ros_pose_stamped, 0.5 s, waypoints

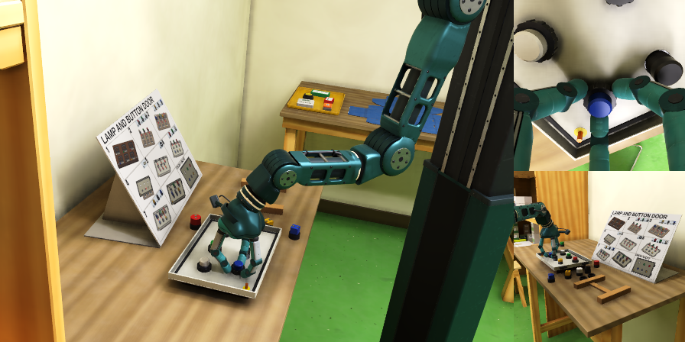R 490 -5 45, 0 0 -100, -99 16 0, 28, tips 0 -21 153, 20 11 152, -20 11 152. Base. Camera 861 838 696, -38 -82 -42, -92 38 9
pose: {position: {x: 0.4900, y: -0.0046, z: 0.0445}, orientation: {x: -0.649, y: 0.761, z: 0.000, w: 0.002}}
gripper: {position: 0.0279}
thumb: {thumb_x: 0.0000, thumb_y: -0.0214, thumb_z: 0.1527}
index: {index_x: 0.0196, index_y: 0.0113, index_z: 0.1524}
middle: {middle_x: -0.0197, middle_y: 0.0114, middle_z: 0.1523}
base: {forward: 0.0000, left: 0.0000, turn_left: 0.000}

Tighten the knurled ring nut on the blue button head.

pose: {position: {x: 0.4895, y: -0.0049, z: 0.0441}, orientation: {x: -0.444, y: 0.896, z: 0.006, w: 0.000}}
gripper: {position: 0.0045}
thumb: {thumb_x: 0.0000, thumb_y: -0.0060, thumb_z: 0.1457}
index: {index_x: 0.0016, index_y: 0.0006, index_z: 0.1434}
middle: {middle_x: -0.0022, middle_y: 0.0010, middle_z: 0.1434}
base: {forward: 0.0002, left: 0.0000, turn_left: 0.000}
